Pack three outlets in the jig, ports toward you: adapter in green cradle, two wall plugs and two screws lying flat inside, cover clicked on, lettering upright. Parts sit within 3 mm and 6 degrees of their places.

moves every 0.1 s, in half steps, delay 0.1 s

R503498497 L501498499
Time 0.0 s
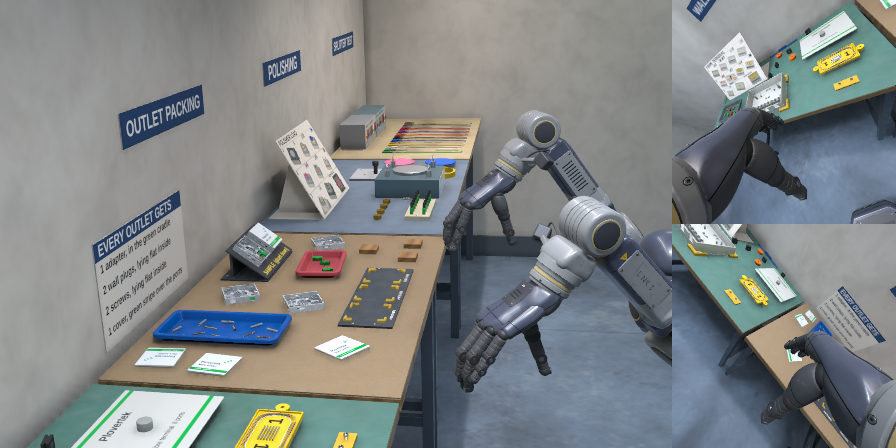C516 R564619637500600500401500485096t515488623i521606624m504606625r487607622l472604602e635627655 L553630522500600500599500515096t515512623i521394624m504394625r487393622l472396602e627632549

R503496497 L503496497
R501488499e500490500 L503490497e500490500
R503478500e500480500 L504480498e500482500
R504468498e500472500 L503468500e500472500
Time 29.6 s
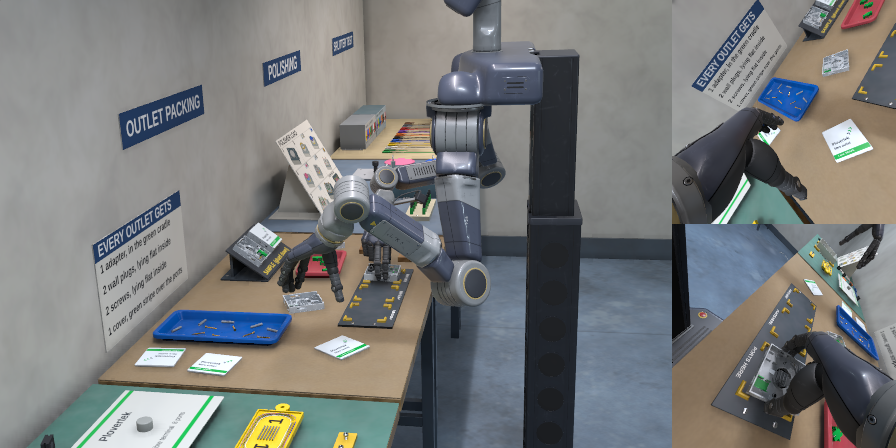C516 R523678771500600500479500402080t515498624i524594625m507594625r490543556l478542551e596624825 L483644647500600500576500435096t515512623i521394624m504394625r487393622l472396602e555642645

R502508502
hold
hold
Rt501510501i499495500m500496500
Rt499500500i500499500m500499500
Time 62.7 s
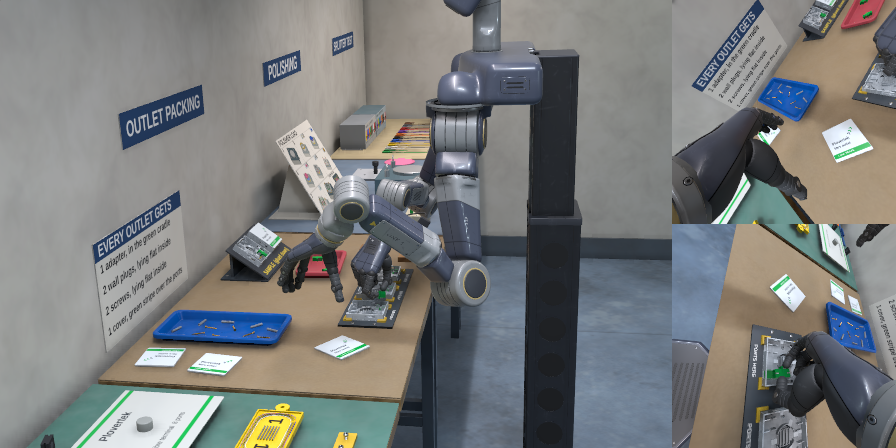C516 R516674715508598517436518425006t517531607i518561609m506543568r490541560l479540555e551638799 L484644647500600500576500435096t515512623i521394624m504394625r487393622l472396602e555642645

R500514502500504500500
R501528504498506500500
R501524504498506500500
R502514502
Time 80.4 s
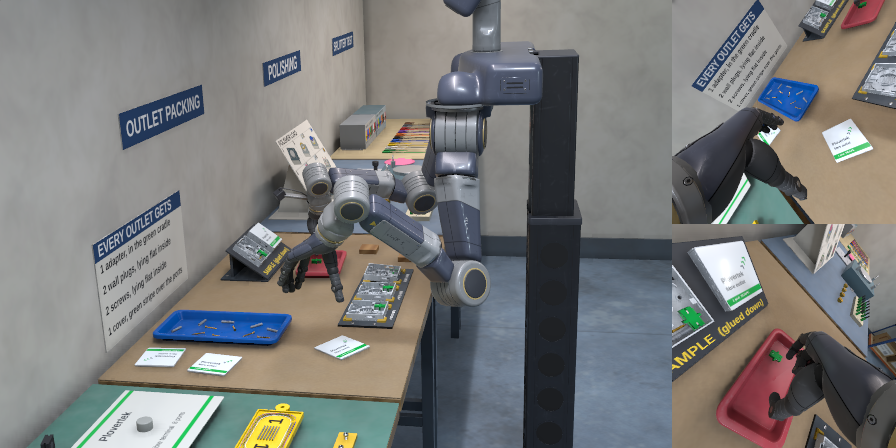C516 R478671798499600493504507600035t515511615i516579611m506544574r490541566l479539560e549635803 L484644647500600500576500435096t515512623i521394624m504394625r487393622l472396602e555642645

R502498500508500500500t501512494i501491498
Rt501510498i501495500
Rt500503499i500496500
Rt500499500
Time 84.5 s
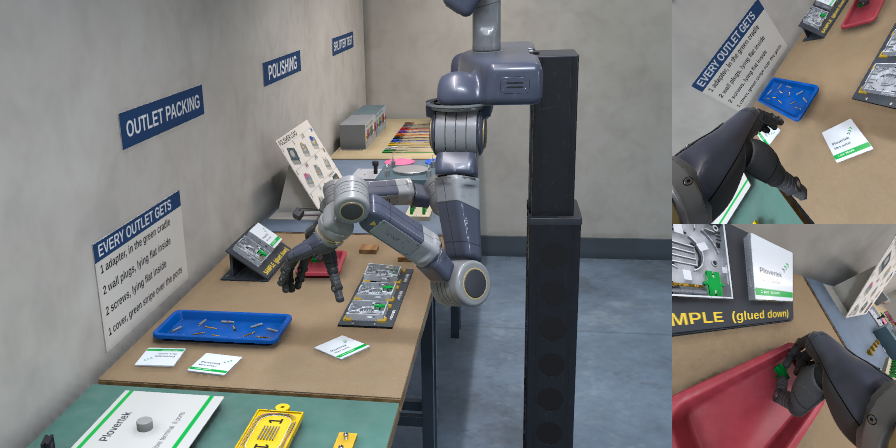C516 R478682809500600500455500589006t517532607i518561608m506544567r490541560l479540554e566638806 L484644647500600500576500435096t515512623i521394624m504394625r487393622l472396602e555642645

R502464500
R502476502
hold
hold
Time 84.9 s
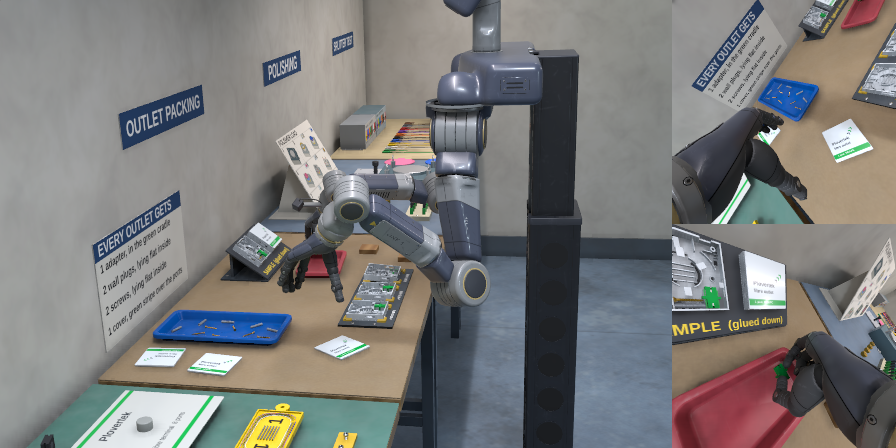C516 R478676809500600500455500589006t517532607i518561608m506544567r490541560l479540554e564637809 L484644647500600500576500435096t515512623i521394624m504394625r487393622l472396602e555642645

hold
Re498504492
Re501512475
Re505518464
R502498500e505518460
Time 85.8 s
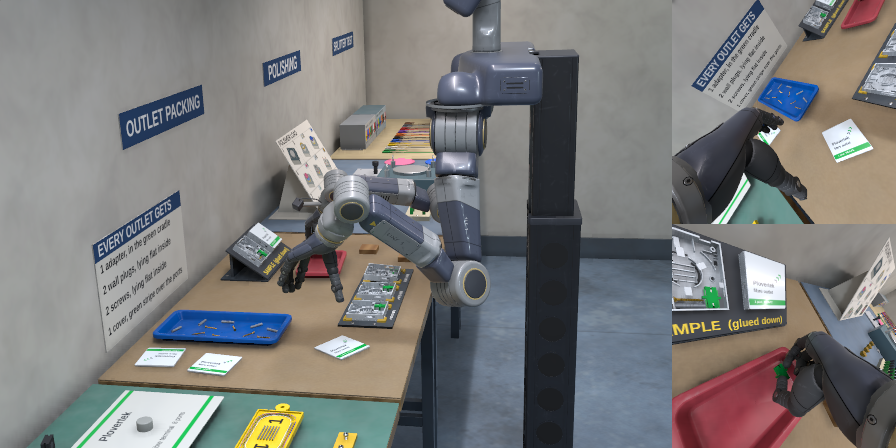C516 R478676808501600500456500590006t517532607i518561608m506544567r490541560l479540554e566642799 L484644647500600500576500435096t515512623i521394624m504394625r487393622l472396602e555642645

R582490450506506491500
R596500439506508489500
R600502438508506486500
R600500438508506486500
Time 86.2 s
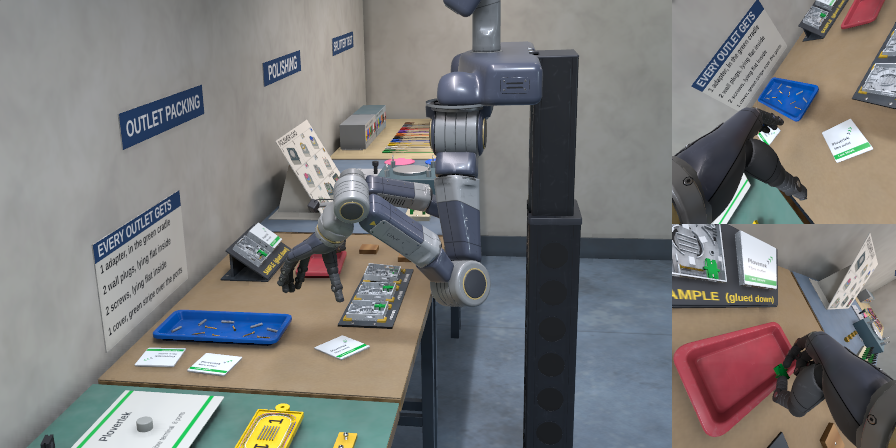C516 R494673799506600504460499591006t517532607i518561608m506544567r490541560l479540554e576646786 L484644647500600500576500435096t515512623i521394624m504394625r487393622l472396602e555642645

R600502436508508486500e580484356
R598502438508508486500t500503498
R597502443508508486500
R583502454506506489500m500500499l500500499
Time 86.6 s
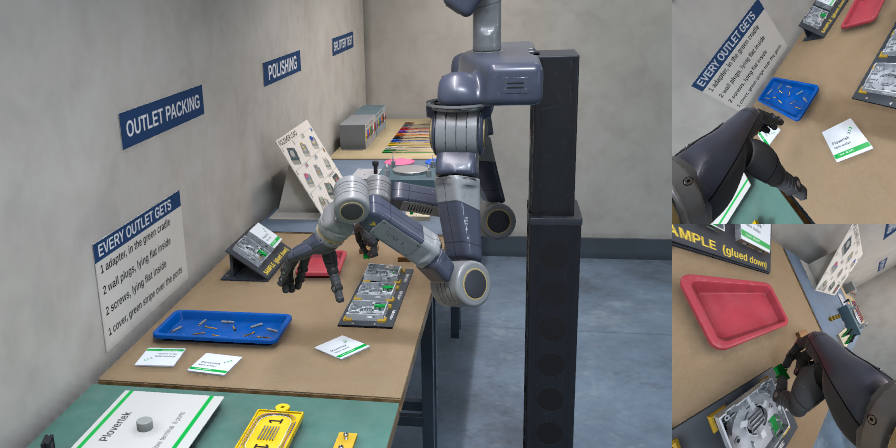C516 R516673785517598509464497593006t517532607i518561608m506544567r490541560l479540554e594643757 L484644647500600500576500435096t515512623i521394624m504394625r487393622l472396602e555642645

R563502466504504491500i500496498r500501499
R537502479e526490495
R515500491500502498500t500502499i500497498e507500505
Rm500500501r500500501l500500501
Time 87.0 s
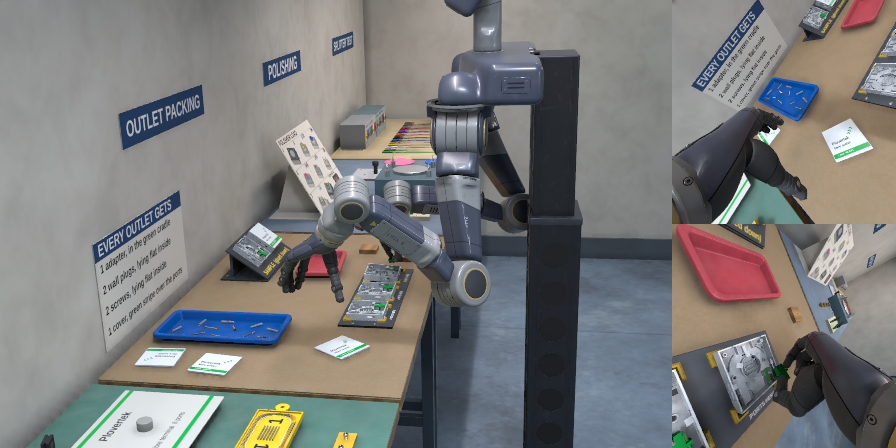C516 R530673777523597512467496594006t517532606i518561608m506544566r490542559l478540554e605638750 L484644647500600500576500435096t515512623i521394624m504394625r487393622l472396602e555642645

hold
hold
hold
R502516502500498500500
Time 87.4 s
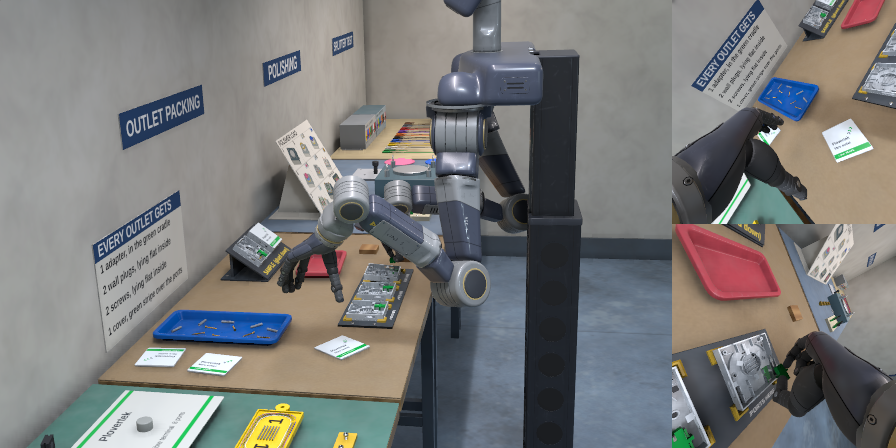C516 R530673776523597511468497595006t517532606i518561608m506544567r490542560l478540554e605638751 L483644647500600500576500435096t515512623i521394624m504394625r487393622l472396602e555642645

R502528502500496498500
R502524502
R502514502
R502508502
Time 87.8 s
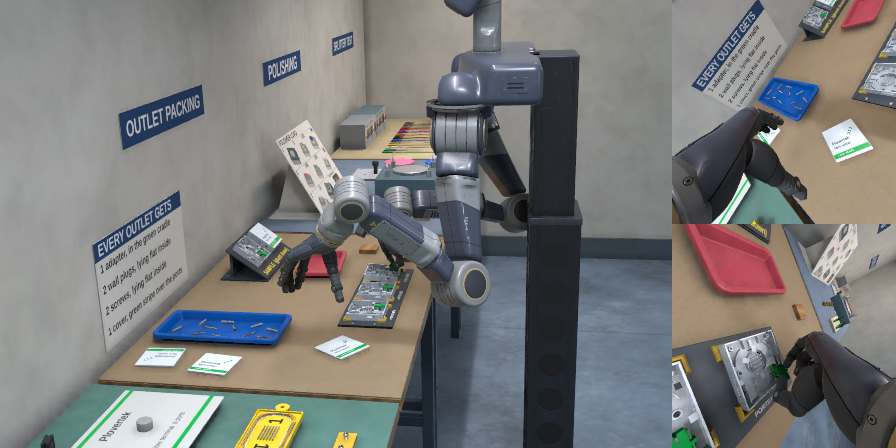C516 R530678777524596512466497594006t517532606i518561608m506544567r490542560l478540554e605638751 L484644647500600500576500435096t515512623i521394624m504394625r487393622l472396602e555642645

hold
hold
hold
R502500502498502502500
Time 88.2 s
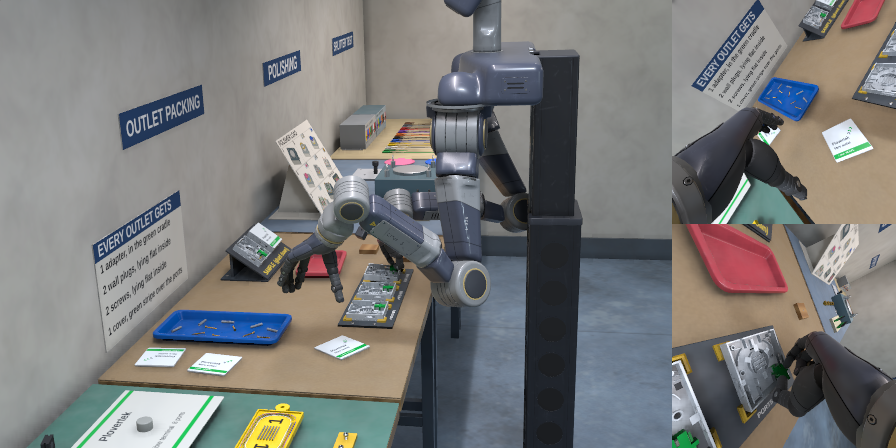C516 R530679777524596512466497594006t517532606i518561608m506544567r490542560l478540554e606638751 L484644647500600500576500435096t515512623i521394624m504394625r487393622l472396602e555642645

R502502502
Ri501496499
R504504499
R504504499498502500500
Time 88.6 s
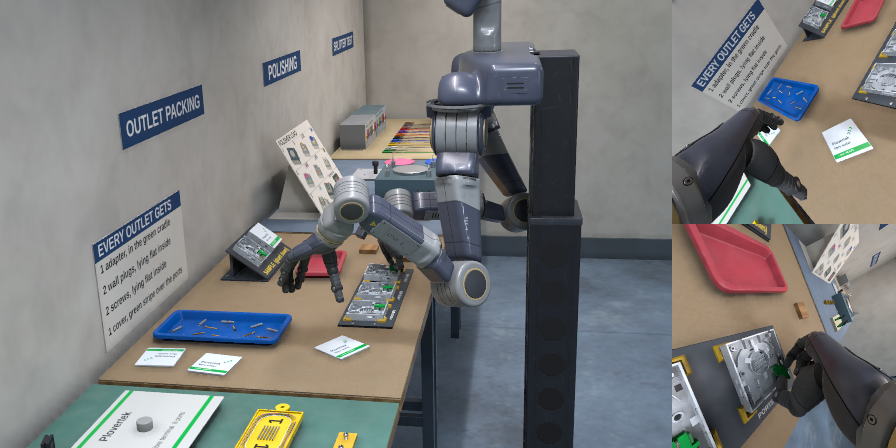C516 R530679777523597511467497594006t517532606i518561608m506544567r490542560l478540554e606638751 L484644647500600500576500435096t515512623i521394624m504394625r487393622l472396602e555642645

R502504500496502501500e500502510
R502504502495500505500i500496498m500500499r500500499l501500499e508498509
R502504502494500509500
R504502501494500511500
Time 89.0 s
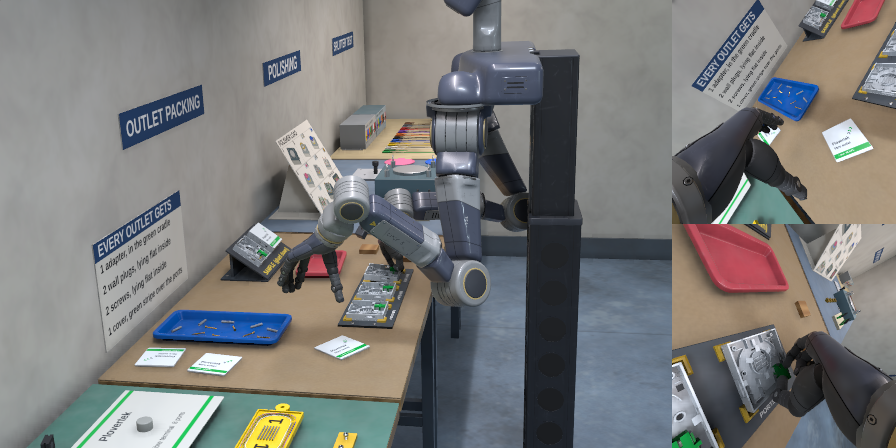C516 R530680776522597508467499595006t517532606i518561609m506544567r490542560l478540554e607637752 L483644647500600500576500435096t515512623i521394624m504394625r487393622l472396602e555642645

R505502503496500509500e519492504
R504502501497500507500
R502502502
hold
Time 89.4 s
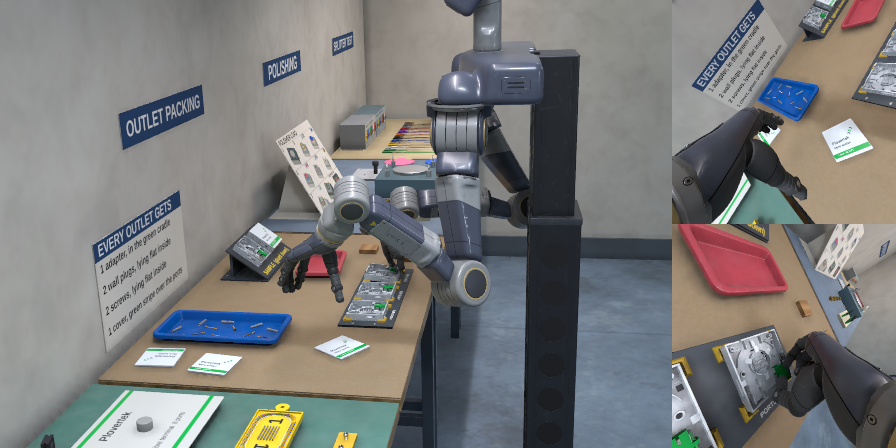C516 R530680776515599505468500595006t517532606i518561609m506544566r490542559l479540554e610636752 L484644647500600500576500435096t515512623i521394624m504394625r487393622l472396602e555642645

hold
R502500502504496497500
R500496502506494497500
R500498500502496498500
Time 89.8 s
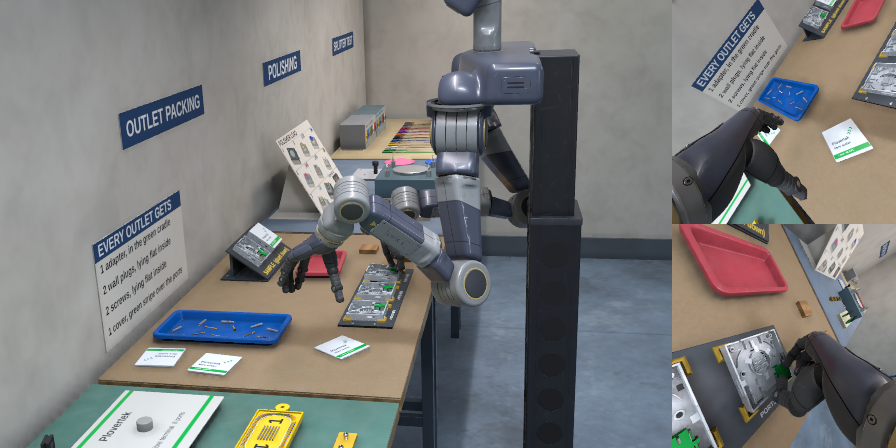C516 R530680776515599506466499594006t518532606i518561609m506544566r490542559l479540554e611636752 L484644647500600500576500435096t515512623i521394624m504394625r487393622l472396602e555642645

R500500500498498500500
R502502502495500505500
R504502501494500509500
R504502501494500511500
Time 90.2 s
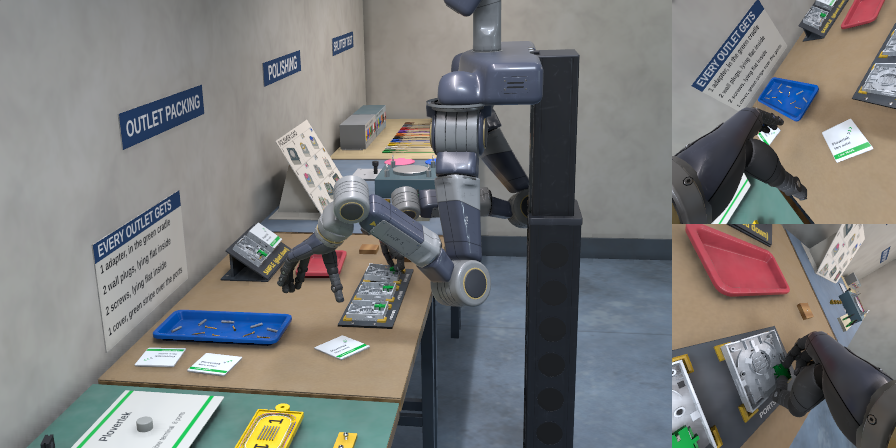C516 R530680776514599505465500594006t518532606i518561609m506544566r490542559l479540554e612634752 L483644647500600500576500435096t515512623i521394624m504394625r487393622l472396602e555642645

R504502501494500509500
hold
R502502502498500502500
hold
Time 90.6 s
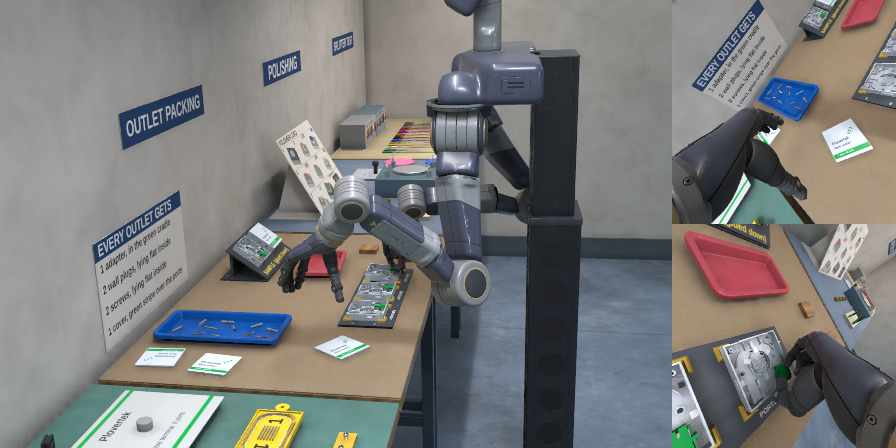C516 R530680776509600502465501594006t518532606i518561608m506544566r490542559l479540554e615633751 L484644647500600500576500435096t515512623i521394624m504394625r487393622l472396602e555642645

hold
R502500500506506497500
R502498500509510492500
R500498500
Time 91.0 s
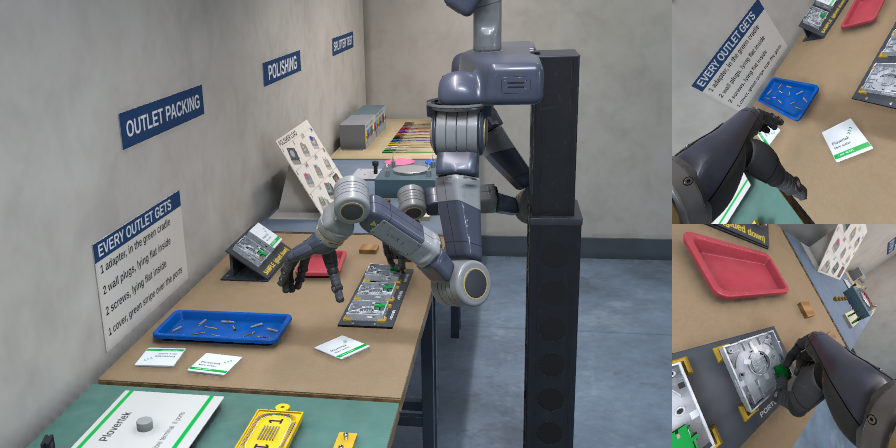C516 R530680776509600503466500594006t518532606i518561609m506544566r490542559l479540554e614633751 L484644647500600500576500435096t515512623i521394624m504394625r487393622l472396602e555642645

R500500500498502500500
R502502502495500505500
R504502501494500509500
R504502501494500511500
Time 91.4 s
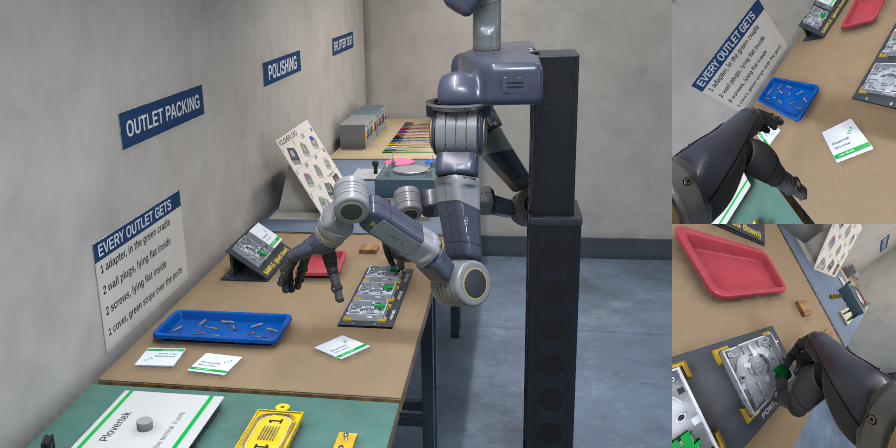C516 R530680776510599503469500595006t517532606i518561609m506544566r490542559l479540554e613634751 L483644647500600500576500435096t515512623i521394624m504394625r487393622l472396602e555642645

R504502501494500509500
R502500502497500507500
hold
hold
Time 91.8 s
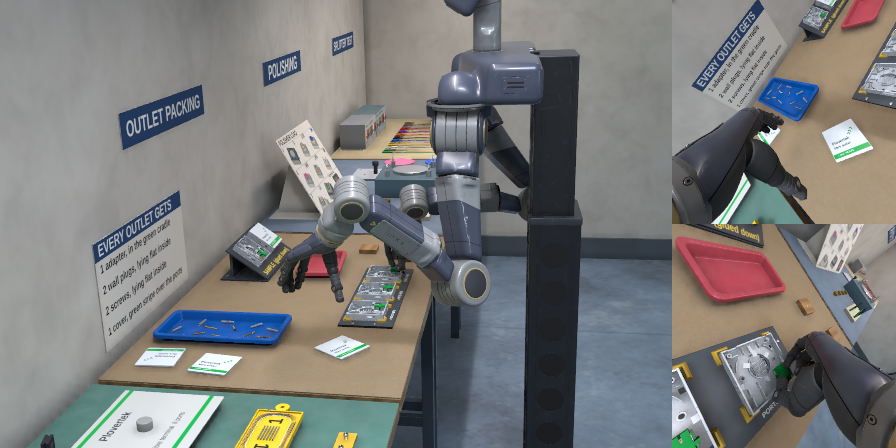C516 R530680776503600499469502595006t517532606i518561609m506544566r490542559l479540554e616631750 L484644647500600500576500435096t515512623i521394624m504394625r487393622l472396602e555642645

hold
Rt500501500i500499500
Rt500499500i500501500
Rt500497500i500502500
Rt500496500i500504500
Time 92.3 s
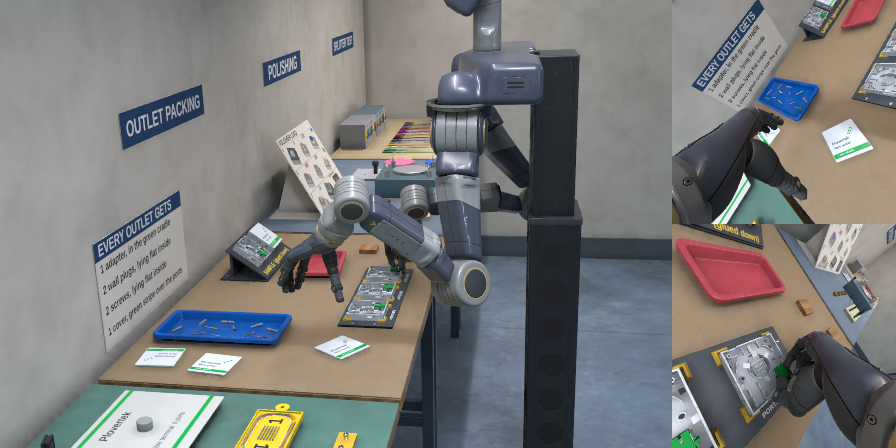C516 R530680776503600500469501595006t517532607i518561609m506544566r490542559l479540554e617631750 L484644647500600500576500435096t515512623i521394624m504394625r487393622l472396602e555642645

Ri500504500m500500504r500500502l500500502
Rm500499505r500500503l500499502
Rr500500502l500499502
R502496502i499501500r500500502l500500502
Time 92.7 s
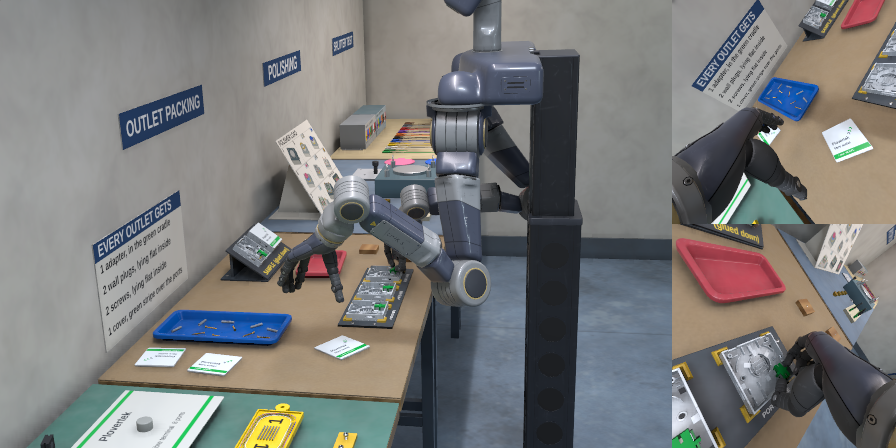C516 R530680776503600500469501595012t517528607i518565608m506543570r490542561l479540555e617631750 L484644647500600500576500435096t515512623i521394624m504394625r487393622l472396602e555642645

R502478502i499501499r500499501l500500502
R502458502m500500501r500500502
R500452502m500500502r500500502l500500502
R500458502
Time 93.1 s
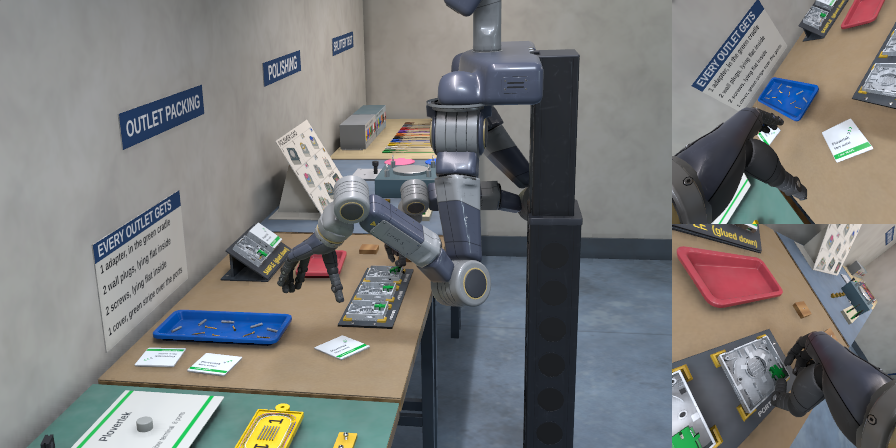C516 R530674776503600500469501595012t517528607i517566608m506543572r490541563l479539557e616632750 L484644647500600500576500435096t515512623i521394624m504394625r487393622l472396602e555642645

R502476502m500501502
Rr500499501l500500501
Rm500500501
hold
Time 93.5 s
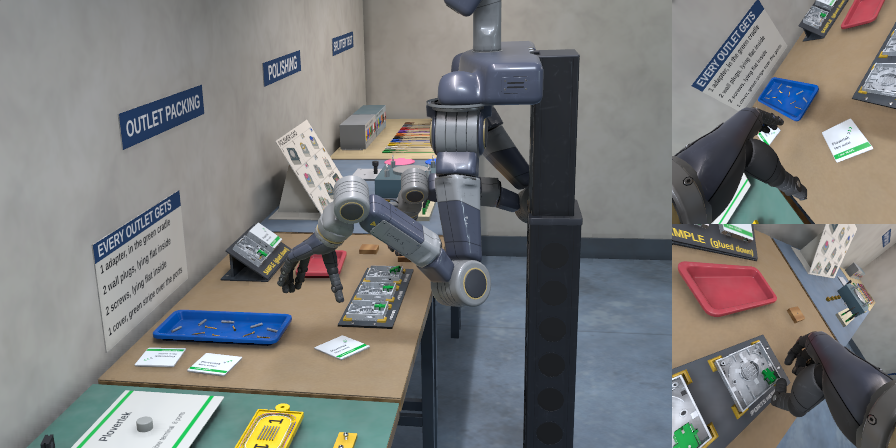C516 R531670776503600500469501595013t517528607i517567608m506543574r490541565l478539559e615632751 L484644647500600500576500435096t515512623i521394624m504394625r487393622l472396602e555642645

Rr500500501
hold
R500500502
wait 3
R502500502498478500500
R502502502498454500500
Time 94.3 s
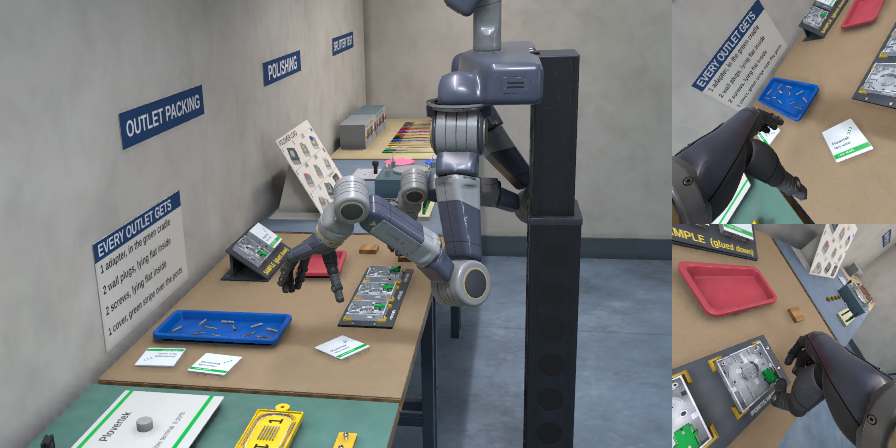C516 R530670776503600500467501594012t517528607i517567608m506543574r490541566l478539559e615632751 L484644647500600500576500435096t515512623i521394624m504394625r487393622l472396602e555642645

R502506502498434500500
R502506502498422500500
R504506501498416500500
R502506502498414500500
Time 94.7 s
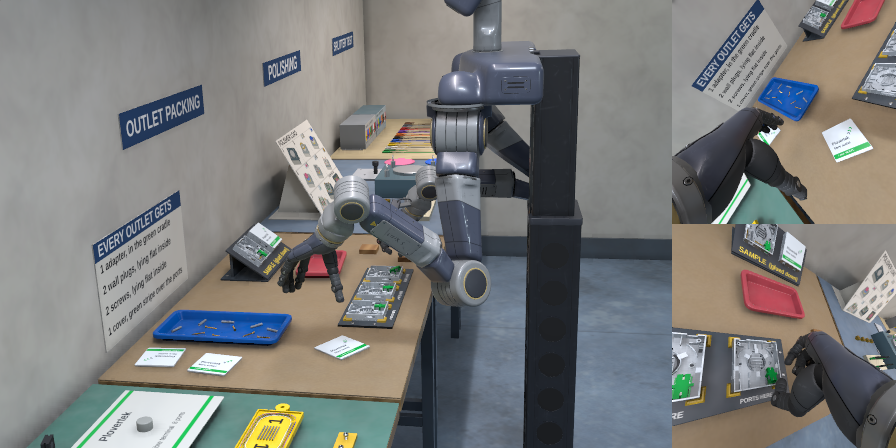C516 R530671776504600499424503565012t517528607i517567608m506543574r490541566l478539559e626626757 L484644647500600500576500435096t515512623i521394624m504394625r487393622l472396602e555642645

R500504502500414500500
R500504502500416498500
R502506502498416498500
R502506502498414498500
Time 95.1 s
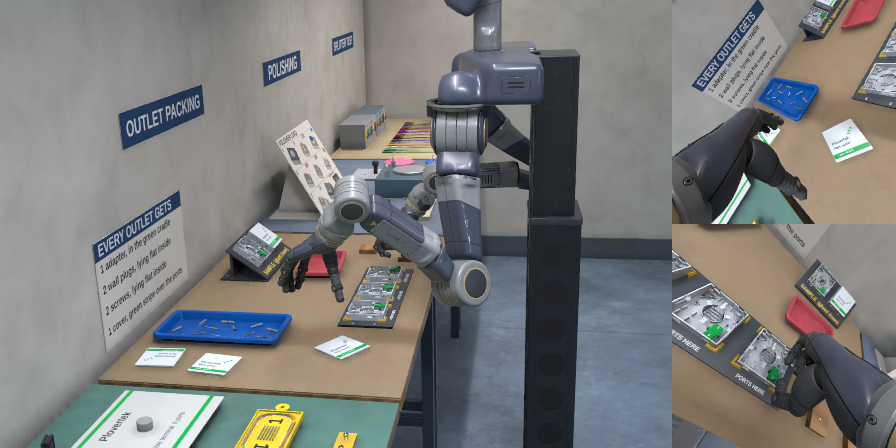C516 R531672776505600502400504506012t517528607i517567608m506543574r490541566l478539559e632623774 L484644647500600500576500435096t515512623i521394624m504394625r487393622l472396602e555642645

R502504502500414498500
R500504500500414498500
R500504500498414500500e447506594
R502504498500416500500
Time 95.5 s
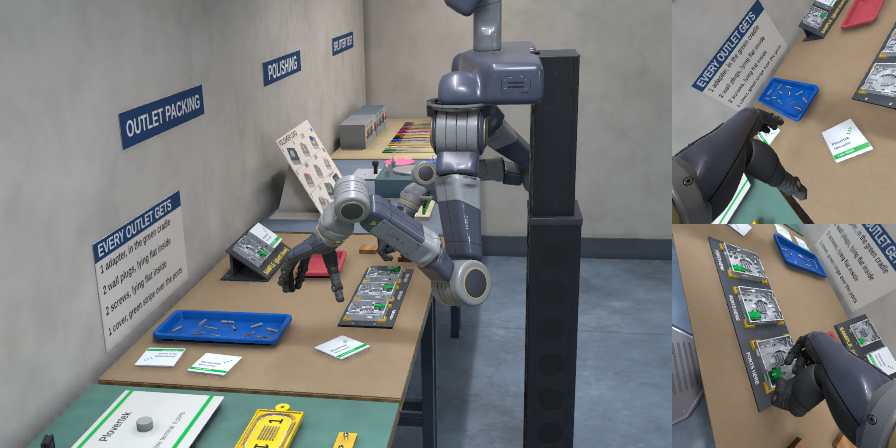C516 R531674777504600504417506444012t517528607i517567608m506543574r490541566l478539559e626624798 L484644647500600500576500435096t515512623i521394624m504394625r487393622l472396602e555642645

R502504498500418498500
R502504498500422498500
R500504500500436500500
R502502500502454500500e455502533
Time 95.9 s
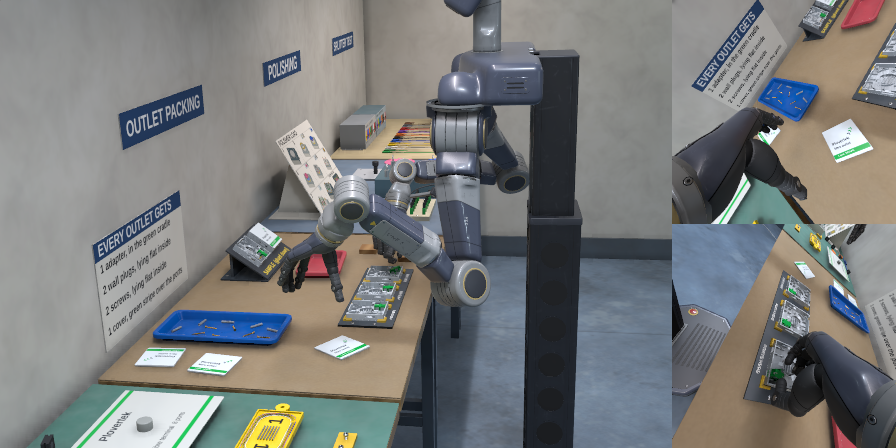C516 R530675777502600506469506405012t517528607i517567608m506543574r490541566l478539559e609627815 L483644647500600500576500435096t515512623i521394624m504394625r487393622l472396602e555642645

R502500500502476500500
R502500500
hold
hold
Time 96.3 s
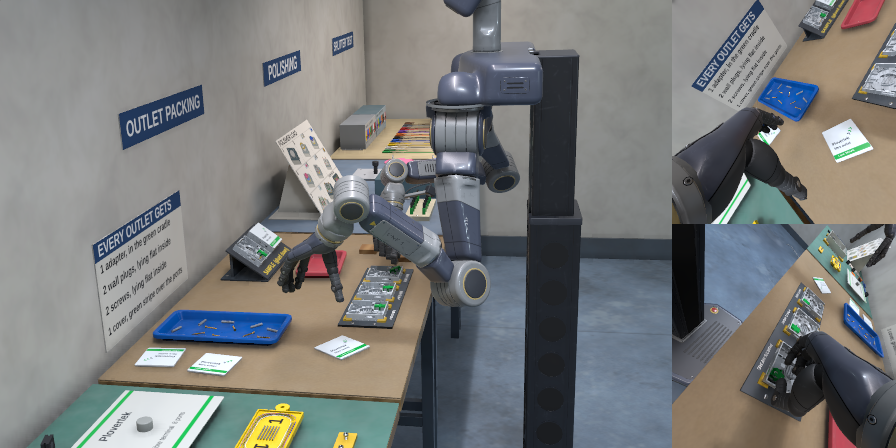C516 R531675776501600507479507402012t517528607i517567608m506543574r490541566l478539559e606627817 L484644647500600500576500435096t515512623i521394624m504394625r487393622l472396602e555642645

R502514500
R502528500
R502526500
R502518500
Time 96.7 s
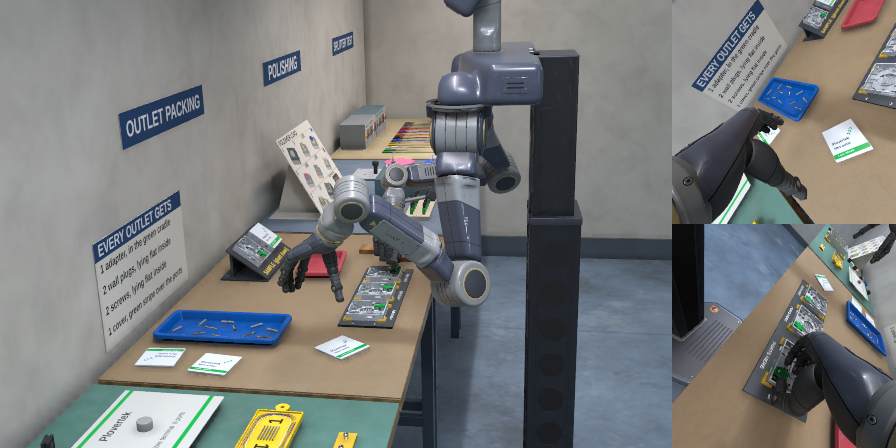C516 R531679777502600507479507403012t517528607i517567608m506543574r490541566l478539559e606627816 L484644647500600500576500435096t515512623i521394624m504394625r487393622l472396602e555642645

hold
hold
hold
Rt500505500i501495500
hold
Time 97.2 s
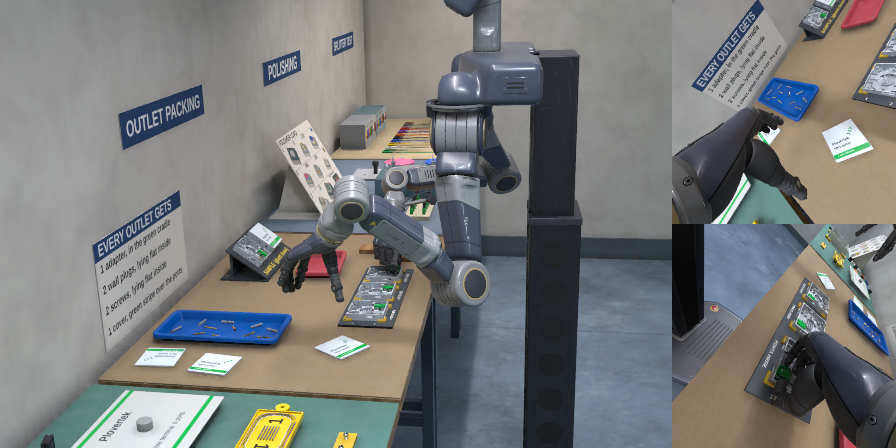C516 R531680776501600507479507403011t517529607i517566608m506543574r490541566l478539559e606627816 L484644647500600500576500435096t515512623i521394624m504394625r487393622l472396602e555642645

Ri501495500
Ri500495500
R502500500t500501500i500495500
Rt500502500i500495500
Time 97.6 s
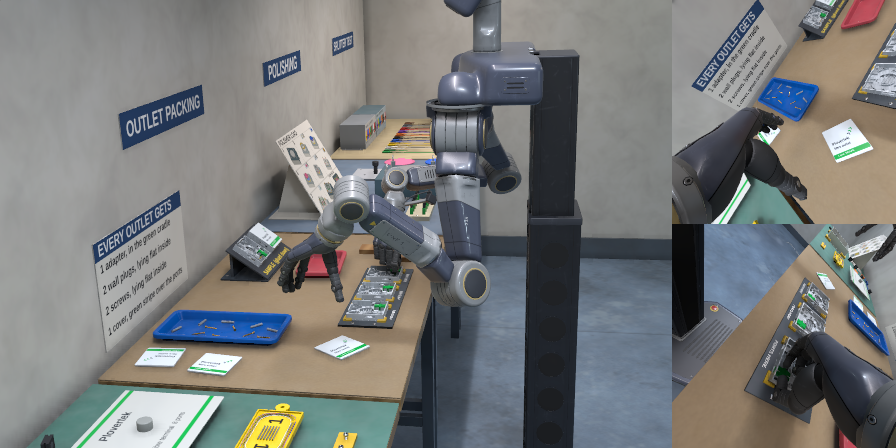C516 R531680776501600507479507403004t517533607i518560608m506543574r490541566l478539559e606627816 L484644647500600500576500435096t515512623i521394624m504394625r487393622l472396602e555642645

Rt500503500i501495500
Rt500503500i501495500
Rt500503500i501495500
Rt500503500
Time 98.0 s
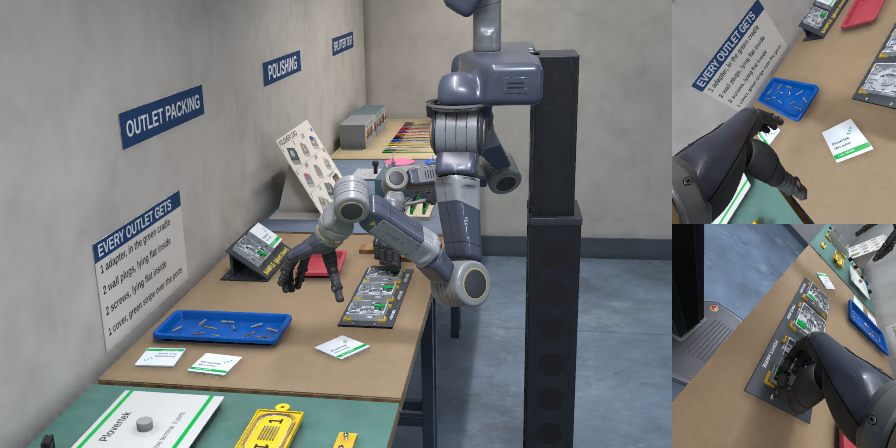C516 R531681776501600507479507403000t518536607i519554608m506543574r490541566l478539559e606627816 L484644647500600500576500435096t515512623i521394624m504394625r487393622l472396602e555642645

Rt500503500
Rt500504500
Rt500505500
Rt500501499i500498499
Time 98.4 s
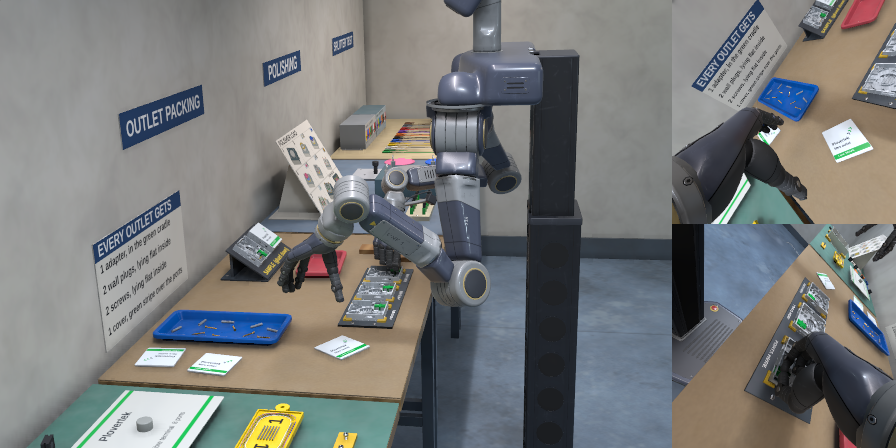C516 R531681776501600507479507403000t517540607i519552608m506543574r490541566l478539559e606627816 L484644647500600500576500435096t515512623i521394624m504394625r487393622l472396602e555642645

Rt500502498i500497498m500500498r500500498l501500499
Rm500500497r500500497l501500498
Rm500500497l501500497
Rm500500497r499500497
Rl500500498
Rm500500498r500501498l500501498
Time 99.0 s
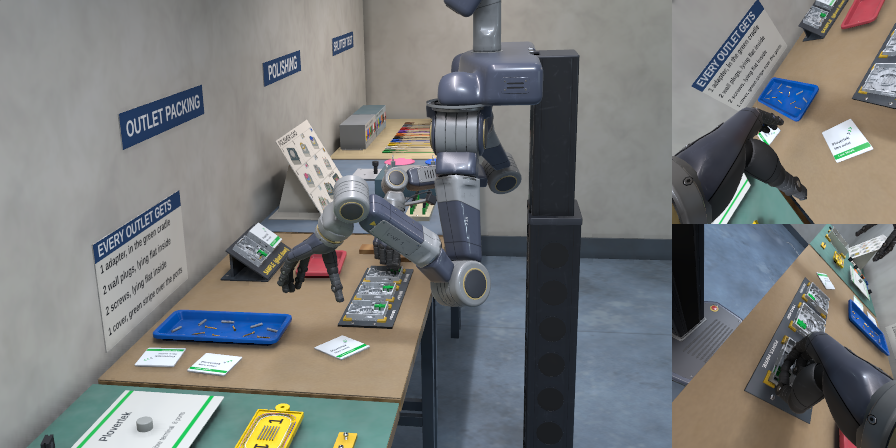C516 R531681776501600507479507403000t517540606i519551608m506543570r490541562l479539556e606627816 L484644647500600500576500435096t515512623i521394624m504394625r487393622l472396602e555642645

hold
hold
R502498498
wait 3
R502494500
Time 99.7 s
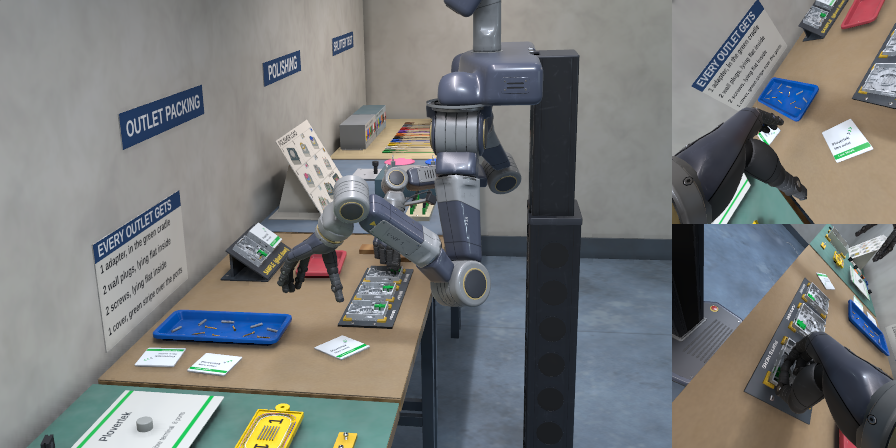C516 R531680776501600507479507403000t517540606i519551608m506543569r490541561l479540555e606627816 L484644647500600500576500435096t515512623i521394624m504394625r487393622l472396602e555642645

R502486502498500500500
R502482502
R504480499496500501500t501501499
R502474502492500502500
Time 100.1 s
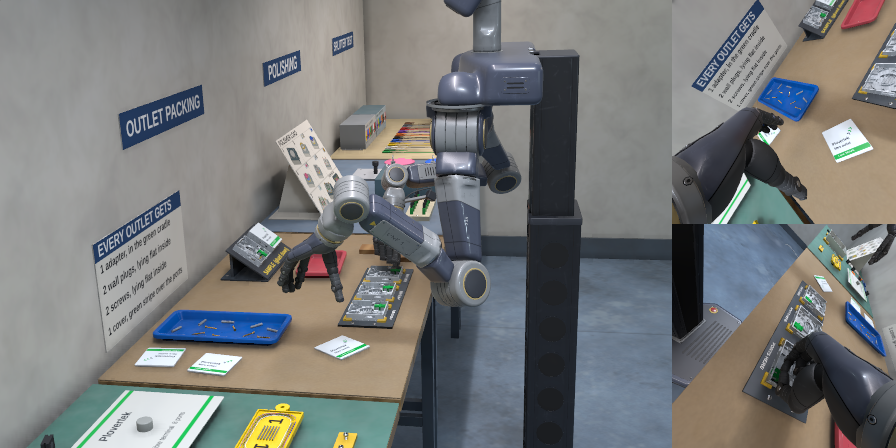C516 R531677776501600505479506402000t517540606i519551608m506543569r490541561l479540555e606627816 L484644647500600500576500435096t515512623i521394624m504394625r487393622l472396602e555642645

R503470504490500502500
R502480502492500502500
Rt500502499i501499499
hold
